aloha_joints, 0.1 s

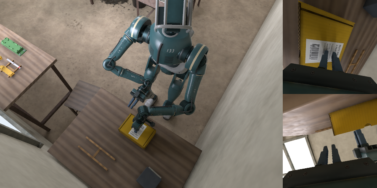R joints 62 16 -115 110 -21 -104 114, 452 -29 910, 98 -4 -21, 5 100 3, 13. L joints 47 18 -49 87 31 -91 -47, 564 104 891, 37 -1 -93, 93 -3 37, 14. Torso joints 427. Base. Camera 830 361 2227, -34 -26 -90, -56 83 -2
[0.829, 0.315, -0.856, 1.522, 0.547, -1.594, -0.818, 0.13, 1.089, 0.276, -2.003, 1.928, -0.359, -1.815, 1.982, 0.12, 0.427, 0.000, 0.000, 0.000]

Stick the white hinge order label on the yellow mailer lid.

[0.847, 0.309, -0.851, 1.511, 0.555, -1.602, -0.825, 0.13, 1.089, 0.276, -2.003, 1.929, -0.359, -1.815, 1.982, 0.12, 0.427, 0.000, 0.000, 0.000]
